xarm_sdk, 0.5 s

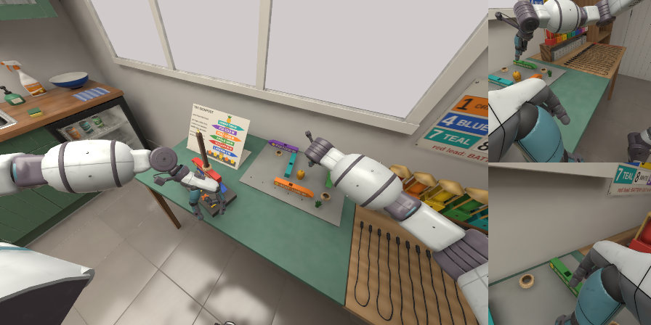R 785 -231 147, 37 14 -92, 35 -94 0, 34, tips 22 20 153, 21 96 154, 9 54 92. L 389 198 190, -44 -23 -87, -47 88 1, 35, tips 21 -20 153, 21 -96 154, 9 -55 93. Base. Head 12 46. Camera 134 17 749, 68 15 -71, 22 -98 0
right.set_servo_cartesian([784.5, -230.8, 146.7, 179.8, -23.4, 20.5])
right.set_gripper_position(245)
right.move_thumb(21.5, 20.2, 153.4)
right.move_index(21.2, 95.8, 154.5)
right.move_middle(8.6, 54.1, 92.4)
left.set_servo_cartesian([389.1, 198.4, 189.6, 179.3, -29.8, -151.5])
left.set_gripper_position(250)
left.move_thumb(21.2, -19.8, 153.2)
left.move_index(21.3, -95.9, 154.4)
left.move_middle(8.6, -54.5, 93.0)
base.move(0.0, 0.0, 0.0)
head.move(12.5, 45.6)

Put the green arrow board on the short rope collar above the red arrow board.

right.set_servo_cartesian([803.8, -300.8, 105.8, 179.6, -22.4, -1.3])
right.move_thumb(21.5, 20.3, 153.4)
right.move_index(21.1, 95.5, 154.4)
right.move_middle(8.6, 53.9, 92.0)
left.set_gripper_position(252)
left.move_thumb(21.2, -20.4, 153.2)
left.move_index(21.3, -96.1, 154.4)
left.move_middle(8.5, -54.8, 92.6)
base.move(0.0, 0.2, 0.0)
head.move(12.4, 45.6)
